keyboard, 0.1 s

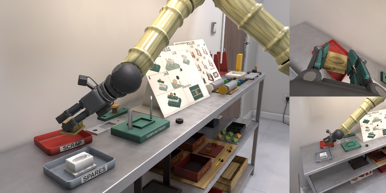R -231 285 794, -78 59 22, 27 0 96, 57. Camera 373, 0 26 97, 100 1 0

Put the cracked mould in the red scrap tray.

> a4 f2 w1 x9
